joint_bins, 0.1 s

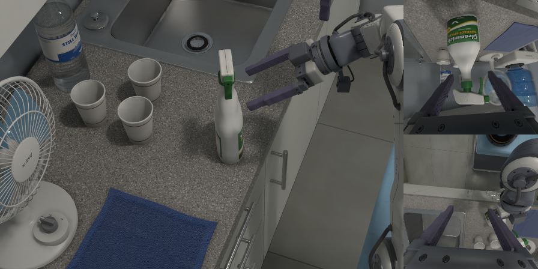R joints 19 -9 106 0 82 -19, 543 -277 1227, 0 0 -100, 0 100 0, 80. L joints -66 28 108 -69 68 131, 641 -115 1113, 80 32 -50, -36 93 0, 80. Torso joints 743. Camera 346 711 2072, 28 -56 -78, -92 -38 -6

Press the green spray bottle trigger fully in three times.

128 128 128 128 128 128 255 133 128 127 125 125 126 255 128
